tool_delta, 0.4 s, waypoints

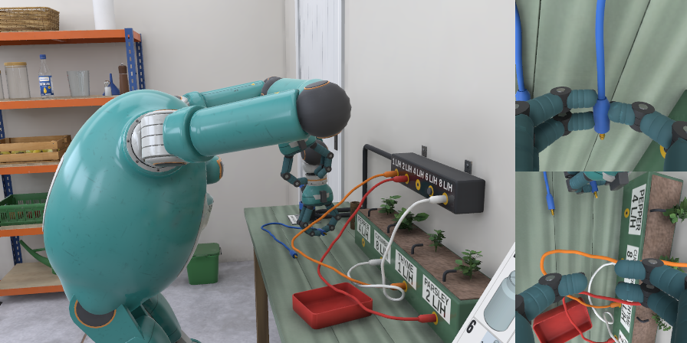R 126 265 1157, 36 91 20, 90 -39 19, 24, tips 0 -21 130, 12 20 131, -12 20 131. L 160 456 1301, 5 100 -3, 94 -4 34, 7, tips 0 13 128, 12 -11 129, -12 -11 129. Base. Camera 497, -1 20 98, 100 3 0

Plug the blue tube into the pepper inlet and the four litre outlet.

R556478528501511503499t500500500i500500500m500500500 L531551442457473480493t500487492i500511495m500512494 B500500500
